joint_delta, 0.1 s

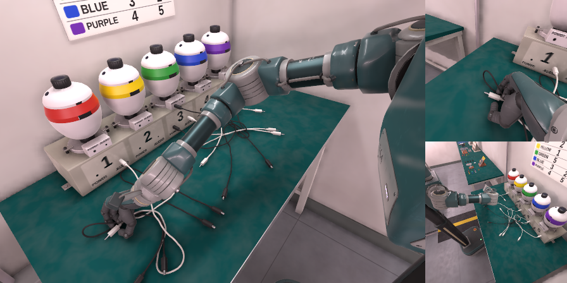R joints 70 16 -104 84 -155 50 -64, 591 124 -2, 6 43 -90, 99 -15 0, 11, tips 17 28 106, 18 65 107, 6 44 74, -10 40 66, -22 39 60. Torso joints 703. Base. Camera 221 305 538, 34 -70 -62, -91 -41 -3

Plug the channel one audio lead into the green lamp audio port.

R498499499496500497500501t500500500i500500500m500500501r500500500l500500500 B500500500
